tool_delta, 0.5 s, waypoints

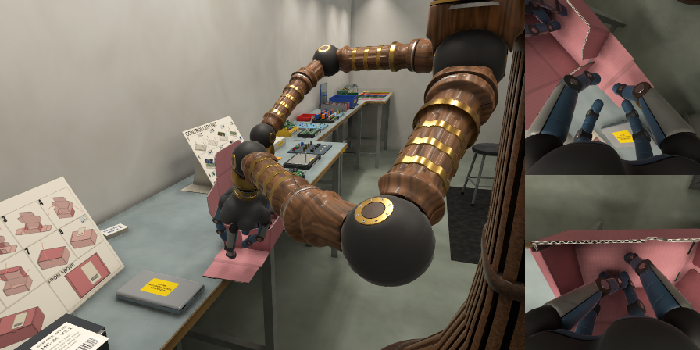R -16 531 1168, -2 100 -2, -90 -3 -44, 0, tips 0 26 161, 35 10 189, -1 34 189, -30 5 189. L -78 470 908, -15 90 41, 91 29 -30, 37, tips 0 14 180, 42 -2 186, 0 -42 185, -43 -1 186. Base. Camera 1362, -1 31 95, 100 4 0

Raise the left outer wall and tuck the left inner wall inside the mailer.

R499496513502498499500t500501499i499484500m500499500r493500500 L500500501500500500463t500461484i488498501m499516499r513498501 B500500500
